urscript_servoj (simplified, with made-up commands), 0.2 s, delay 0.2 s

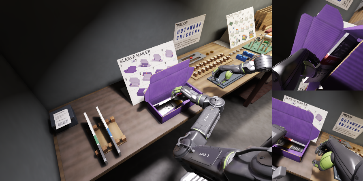R joints 27 78 -49 129 32 -41 76, 430 -251 942, 16 34 -93, 99 -5 16, 22, tips 15 28 124, 21 65 125, 4 65 126, -13 66 121, -27 68 109. L joints 32 0 -74 84 -49 -90 63, 508 -22 886, 60 42 -68, -78 10 -62, 5, tips 15 -37 124, 21 -57 125, 4 -57 125, -12 -55 122, -28 -54 109. Torso joints 468. Base. Camera 116 441 1495, 64 -34 -69, -52 -85 -7
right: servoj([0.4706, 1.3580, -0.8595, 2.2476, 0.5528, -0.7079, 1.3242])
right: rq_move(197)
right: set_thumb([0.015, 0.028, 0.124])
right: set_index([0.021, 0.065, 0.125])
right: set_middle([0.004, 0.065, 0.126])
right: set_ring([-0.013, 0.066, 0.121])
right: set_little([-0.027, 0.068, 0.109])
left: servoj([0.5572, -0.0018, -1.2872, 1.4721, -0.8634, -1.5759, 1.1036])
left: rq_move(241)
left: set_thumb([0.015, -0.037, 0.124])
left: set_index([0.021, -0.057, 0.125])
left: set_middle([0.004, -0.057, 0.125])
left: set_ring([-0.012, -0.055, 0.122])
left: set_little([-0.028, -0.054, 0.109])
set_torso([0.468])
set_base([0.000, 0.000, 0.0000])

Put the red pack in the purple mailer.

right: servoj([0.4712, 1.3572, -0.8598, 2.2463, 0.5538, -0.7079, 1.3229])
right: rq_move(196)
right: set_middle([0.004, 0.065, 0.125])
right: set_little([-0.028, 0.068, 0.109])
left: servoj([0.5517, 0.1391, -1.1758, 1.6570, -0.5425, -1.3526, 1.0101])
left: rq_move(227)
left: set_thumb([0.015, -0.033, 0.124])
left: set_index([0.021, -0.060, 0.125])
left: set_middle([0.004, -0.060, 0.125])
left: set_ring([-0.012, -0.058, 0.122])
left: set_little([-0.028, -0.058, 0.109])
set_base([0.000, 0.000, -0.0001])
